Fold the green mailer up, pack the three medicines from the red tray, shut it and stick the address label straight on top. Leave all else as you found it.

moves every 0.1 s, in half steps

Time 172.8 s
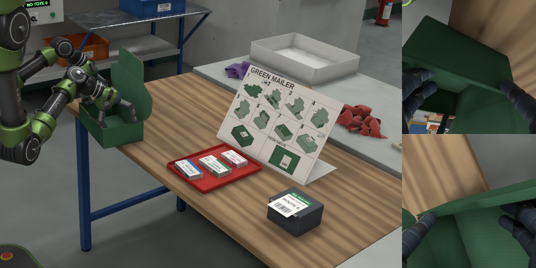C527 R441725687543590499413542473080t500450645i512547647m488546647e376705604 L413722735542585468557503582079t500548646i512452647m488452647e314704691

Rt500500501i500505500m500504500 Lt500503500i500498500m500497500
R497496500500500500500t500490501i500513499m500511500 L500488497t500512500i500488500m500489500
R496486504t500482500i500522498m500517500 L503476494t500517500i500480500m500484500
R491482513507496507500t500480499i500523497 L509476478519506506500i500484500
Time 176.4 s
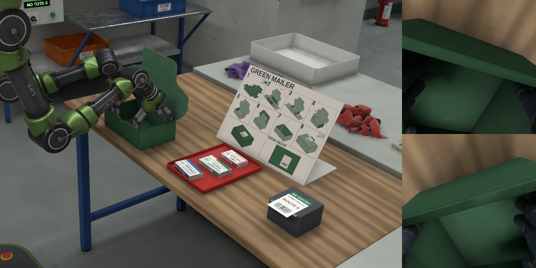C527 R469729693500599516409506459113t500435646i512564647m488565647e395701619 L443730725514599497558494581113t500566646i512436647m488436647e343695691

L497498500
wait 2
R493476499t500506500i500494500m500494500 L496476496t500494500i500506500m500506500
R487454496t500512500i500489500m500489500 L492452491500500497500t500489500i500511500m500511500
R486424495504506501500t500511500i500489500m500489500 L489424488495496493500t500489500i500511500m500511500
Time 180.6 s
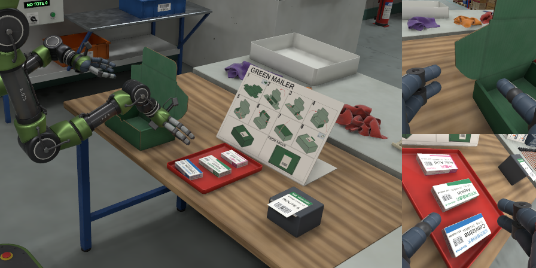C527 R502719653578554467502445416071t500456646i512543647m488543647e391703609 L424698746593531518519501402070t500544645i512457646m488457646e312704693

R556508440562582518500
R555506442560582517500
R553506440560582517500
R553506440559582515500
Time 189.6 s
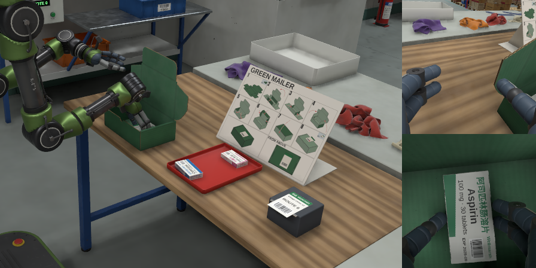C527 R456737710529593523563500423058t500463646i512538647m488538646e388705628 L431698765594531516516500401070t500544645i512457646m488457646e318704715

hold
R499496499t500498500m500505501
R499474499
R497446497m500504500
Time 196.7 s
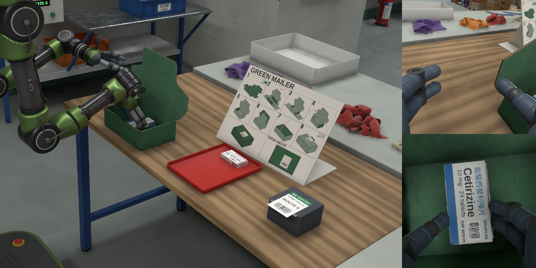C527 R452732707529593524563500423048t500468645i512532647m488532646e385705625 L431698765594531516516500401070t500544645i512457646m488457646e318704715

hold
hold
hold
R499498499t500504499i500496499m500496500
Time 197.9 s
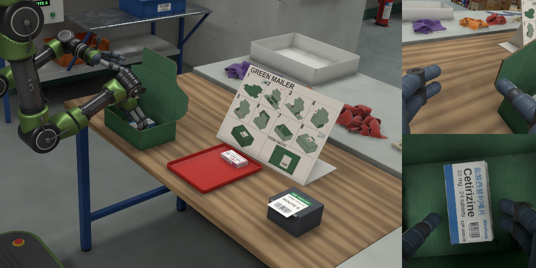C527 R452732707529593524563500423080t500451645i512548647m488548647e385705625 L431698765594531516516500401070t500544645i512457646m488457646e318704715

Rm500516500
hold
hold
R499496499
R499476499
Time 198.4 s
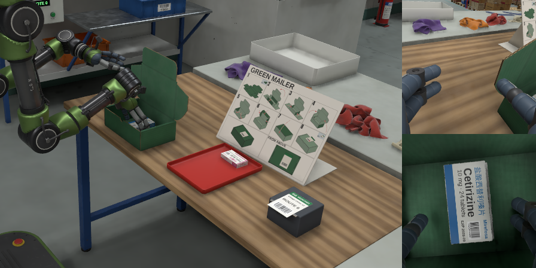C527 R452732707529593524563500423104t500439645i512560647m488560647e385705625 L431698765594531516516500401070t500544645i512457646m488457646e318704715

R498450496501500499500
R496408486505498494500
R500380470507498490500
R524386441508500488500
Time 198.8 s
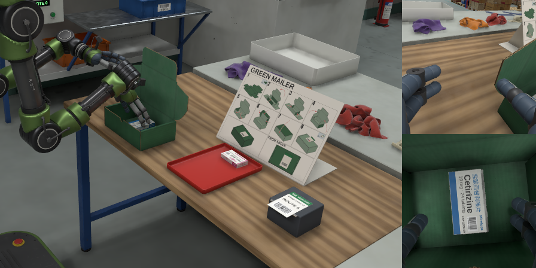C527 R452722706531592526564500423105t500439645i512560647m488560647e386705626 L431698765594531516516500401070t500544645i512457646m488457646e318704715

R556414411504504490500
R586450386502508491500
R604476375500508494500
R612492369498510493500
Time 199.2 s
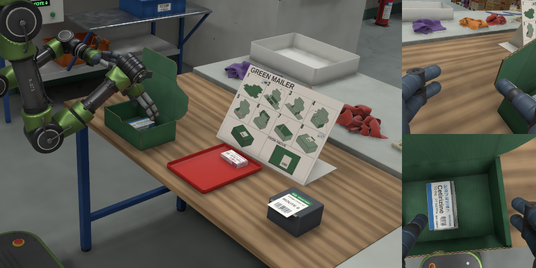C527 R463711692536589527562499422105t500438645i512560647m488560647e389705625 L431698765594531516516500401070t500544645i512457646m488457646e318704715

R615498369497510495500
R615500369497510495500
R618500372497510495500
R625500381497508497500
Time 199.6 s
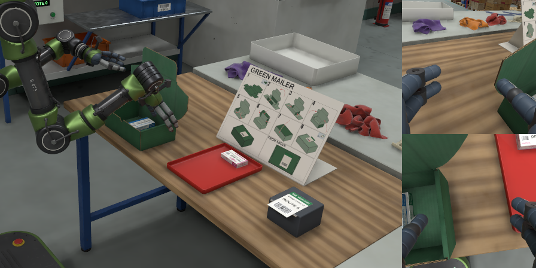C527 R481711672539589525558497419105t500438645i512560647m488560647e397703624 L431698765594531516516500401070t500544645i512457646m488457646e318704715

R636500399497508497500
R649498429
R661498461
R668498489497500500500
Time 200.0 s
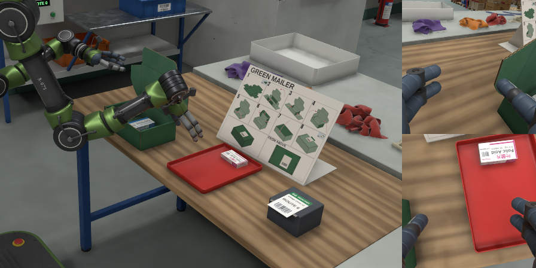C527 R503711660541589523556496417105t500438645i512560647m488560647e413698623 L432698765594531516516500401070t500544645i512457646m488457646e318704715

R670498508499498501500
R670500518497496503500
R664510521497496506500
R637540518498494511500
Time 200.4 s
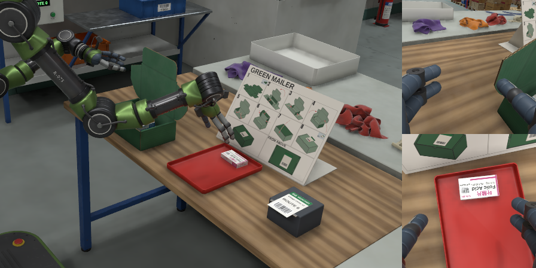C527 R530712661538590522557496418105t500438645i512560647m488560647e436685625 L432698765594531516516500401070t500544645i512457646m488457646e318704715

R601572516498494517500
R560570511498496514500
hold
R507520504
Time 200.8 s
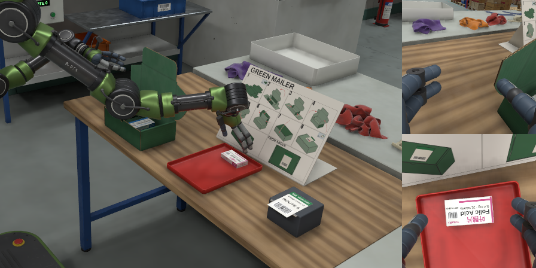C527 R543722663530593522559500419105t500438645i512560647m488560647e450671627 L432698765594531516516500401070t500544645i512457646m488457646e318704715

hold
R496500502500500500500
hold
hold
hold
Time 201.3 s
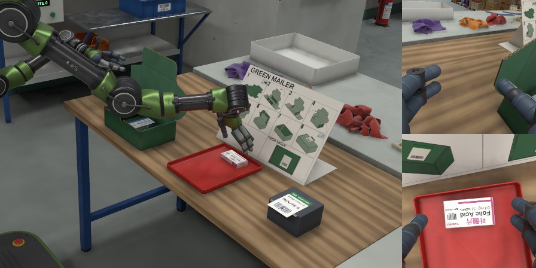C527 R543722664530593522559500419105t500438645i512560647m488560647e450670627 L432698765594531516516500401070t500544645i512457646m488457646e318704715

hold
R496496502
hold
R496496502
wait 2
R496532499
R496566499
R496586499
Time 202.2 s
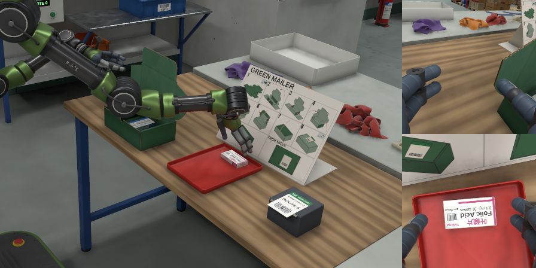C527 R543726664530593522559500419105t500438645i512560647m488560647e450670627 L432698765594531516516500401070t500544645i512457646m488457646e318704715

R496582499
R497556500
hold
hold
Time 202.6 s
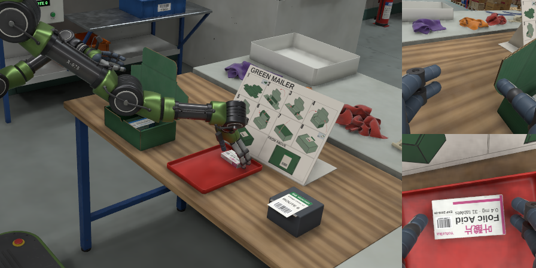C527 R543737664530593522559500419105t500438645i512560647m488560647e452668627 L432698765594531516516500401070t500544645i512457646m488457646e318704715

hold
hold
hold
Rt500509500i500492500m500492500
Rt500513500i500489500m500488500
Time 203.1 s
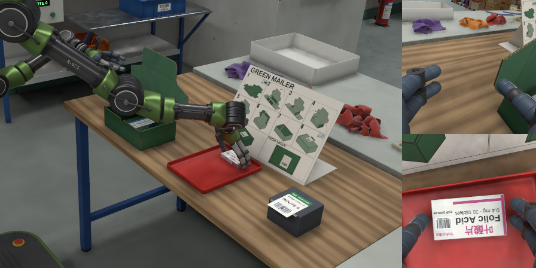C527 R543737664530593522559500419097t500443645i512557647m488558647e452668627 L432698765594531516516500401070t500544645i512457646m488457646e318704715

Rt500512500i500489500m500488500
Rt500502500i500499500m500498500
Rt500503500i500497500m500498500
Rt500506501i500495501m500496501
hold
Rt500508500i500493500m500493500
Rt500507500m500493500
hold
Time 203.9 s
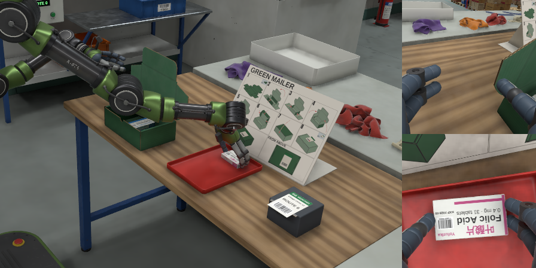C527 R543737664530593522559500419085t500450646i512552647m488552646e452668627 L432698765594531516516500401070t500544645i512457646m488457646e318704715

hold
R494472500501500496500
R494442500501500493500
R490396499502502486500
R479364497502504483500
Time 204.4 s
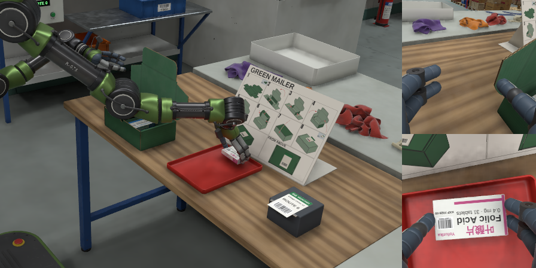C527 R543731664533592522559498419085t500450646i512552647m488552646e449672627 L432698765594531516516500401070t500544645i512457646m488457646e318704715

R442366493502504483500
R400388488502504486500
R359428484502504489500
R335458481503506494500
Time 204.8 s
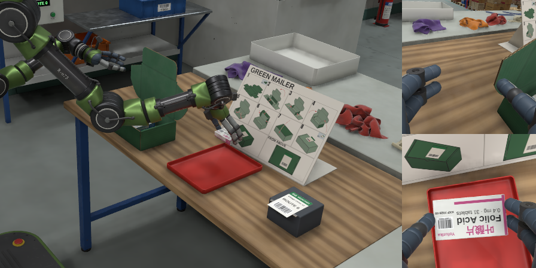C527 R532713662541588522557494418085t500450646i512552647m488552646e436685625 L432698765594531516516500401070t500544645i512457646m488457646e318704715

R321480482
R315490488
R319496513
R328498542500498503500
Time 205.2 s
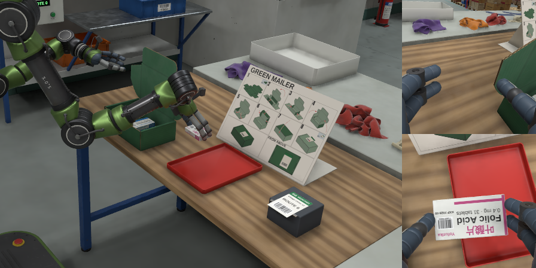C527 R505710660543587522555494417085t500450646i512552647m488552646e414698623 L432698765594531516516500401070t500544645i512457646m488457646e318704715

R344498581502494504500
R363498611502492507500
R377498631502490507500
R386496642502490507500
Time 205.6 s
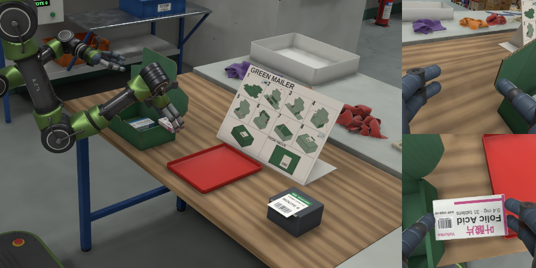C527 R483710674541588524557495418085t500450646i512552647m488552646e399703625 L431698765594531516516500401070t500544645i512457646m488457646e318704715

R389496645502490507500
R390498646502490507500
R392510645500488508500
R397524639499490510500
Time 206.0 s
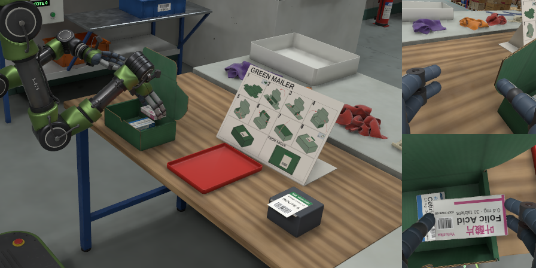C527 R466710696536590525562498421085t500450646i512552647m488552646e394704629 L432698765594531516516500401070t500544645i512457646m488457646e318704715

R424556606498492511500
R451584566496498513500
R478592531496500510500
R491578510
